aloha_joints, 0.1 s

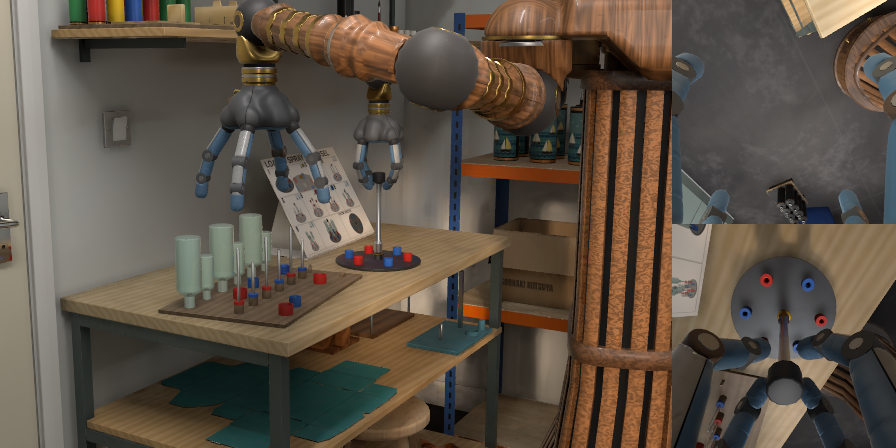R joints 84 96 -89 128 96 -88 -100, 498 -422 1037, -1 0 -100, -80 60 1, 44, tips 0 -32 179, 32 0 179, 0 32 178, -32 0 179. L joints 84 96 -75 123 103 -99 130, 503 446 1136, 0 0 -100, 0 -100 0, 195, tips 0 110 179, 110 0 179, 0 -110 179, -110 0 179. Torso joints 310. Base. Camera -25 1847 1357, 27 -95 -18, -96 -27 0
[1.470, 1.676, -1.310, 2.144, 1.802, -1.730, 2.277, 1.00, 0.000, 0.110, 0.179, 0.110, 0.000, 0.179, 0.000, -0.110, 0.179, -0.110, 0.000, 0.179, 1.462, 1.676, -1.545, 2.226, 1.673, -1.528, -1.739, 0.23, 0.000, -0.032, 0.179, 0.032, 0.000, 0.179, 0.000, 0.032, 0.178, -0.032, 0.000, 0.179, 0.310, 0.000, 0.000, 0.000]

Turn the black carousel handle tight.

[1.471, 1.674, -1.312, 2.145, 1.800, -1.729, 2.277, 1.00, 0.000, 0.110, 0.179, 0.110, 0.000, 0.179, 0.000, -0.110, 0.179, -0.110, 0.000, 0.179, 1.460, 1.662, -1.536, 2.226, 1.666, -1.546, -2.138, 0.23, 0.000, -0.033, 0.179, 0.032, 0.000, 0.179, 0.000, 0.032, 0.178, -0.032, 0.000, 0.179, 0.311, 0.000, 0.000, 0.000]
